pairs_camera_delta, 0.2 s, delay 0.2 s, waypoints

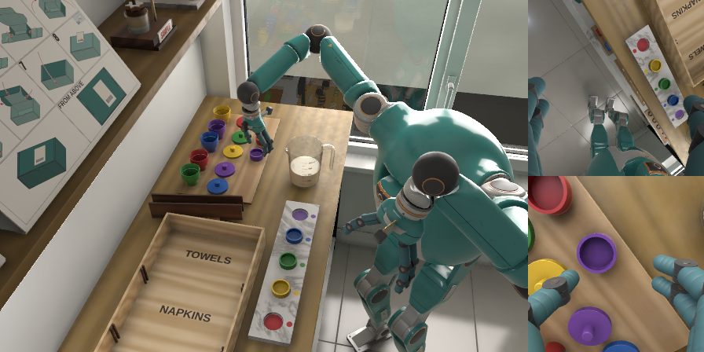R -22 -107 1726, 12 67 73, 68 48 -55, 70, tips 0 -44 145, 12 43 146, -12 43 147. L 215 154 948, -25 67 70, -63 -66 40, 126, tips 0 75 145, 12 -74 147, -12 -74 147. Base. Camera 1170, -3 -74 -67

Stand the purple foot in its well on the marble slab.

R: position x=-10 y=-22 z=+22 rotation rx=+0.4 ry=-0.2 rz=-0.1 grip=+1 thumb thumb_x=+0 thumb_y=+0 thumb_z=+0 index index_x=+0 index_y=+0 index_z=+0 middle middle_x=+0 middle_y=+0 middle_z=+0 | L: position x=+0 y=-1 z=+0 rotation rx=+0.1 ry=+0.2 rz=-0.3 | base forward=+0 left=+0 turn_left=-0.1
